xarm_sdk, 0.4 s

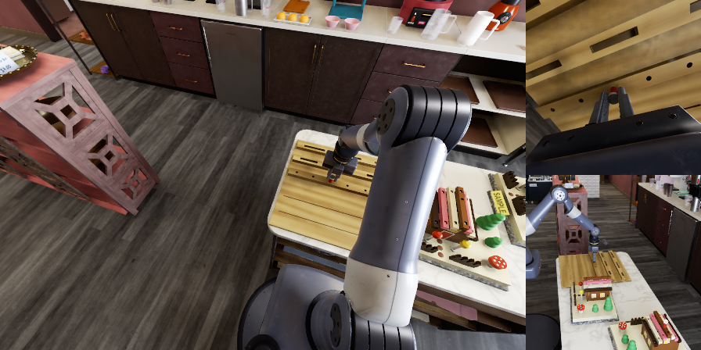R 548 94 58, 0 0 -100, -1 -100 0, 19. Base. Camera 9 180 752, 53 21 -82, 37 -93 0
arm.set_servo_cartesian([547.6, 93.6, 58.1, -179.7, 0.1, -0.5])
arm.set_gripper_position(145)
base.move(0.0, 0.0, 0.0)

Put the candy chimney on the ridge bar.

arm.set_servo_cartesian([547.6, 56.9, 103.2, -179.7, 0.1, -0.5])
arm.set_gripper_position(120)
base.move(0.0, -0.1, 0.0)
